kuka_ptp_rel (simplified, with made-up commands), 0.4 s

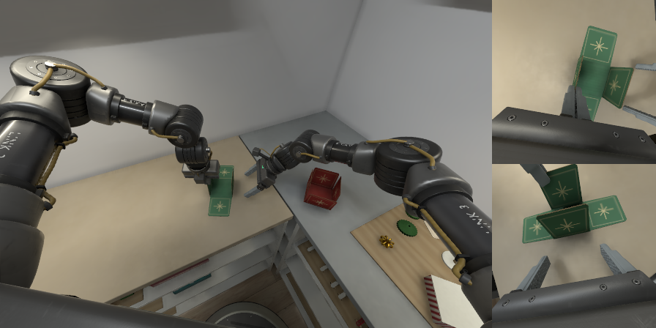R joints 80 7 -107 65 -35 23 -121, 577 69 832, -10 66 -74, 99 13 -1, 96. L joints 100 28 -118 111 -64 -15 -2, 531 213 881, 25 3 -97, 12 -99 0, 1. Torso joints 726. Base. Camera 129 11 1422, 68 10 -73, 14 -99 0

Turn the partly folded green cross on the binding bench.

R: PTP_REL {A1 0.13, A2 0.05, A3 -0.31, A4 -0.43, A5 -0.04, A6 0.83, A7 -0.56}
L: PTP_REL {A1 0.01, A2 1.83, A3 0.00, A4 -1.12, A5 2.96, A6 0.95, A7 -12.90}
L: GRIP(0.0)
